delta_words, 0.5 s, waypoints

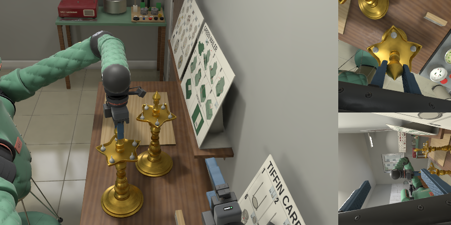R 123 553 499, -20 -7 98, 14 99 10, 110. L -130 727 861, 0 100 0, 33 0 -95, 32. Camera 1087, 3 59 80, 100 -5 0

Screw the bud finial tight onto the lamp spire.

R right 0 L right 0 cw 10 close 32
